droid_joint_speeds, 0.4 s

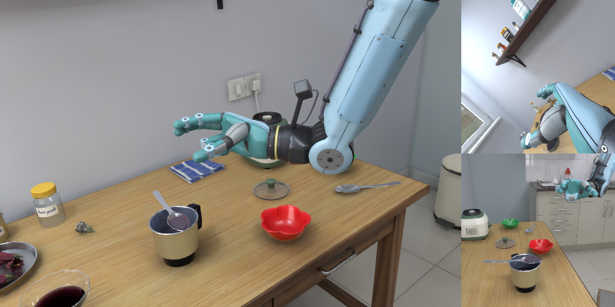R joints -53 28 -3 130 -20 -71 90, 530 493 1127, -29 96 -7, 94 29 15, 90, tips 15 -7 124, 23 96 126, 6 101 125, -10 40 66, -22 39 60. Torso joints 626. Camera -73 461 1370, 91 -5 -41, -9 -99 -8

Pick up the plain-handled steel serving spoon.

[0.15, 0.00, 0.05, -0.04, -0.11, 0.55, 0.46, 0.39, 0.000, 0.035, 0.001, 0.000, -0.034, 0.000, 0.000, -0.035, 0.000, 0.000, 0.000, 0.000, 0.000, 0.000, 0.000, 0.000]
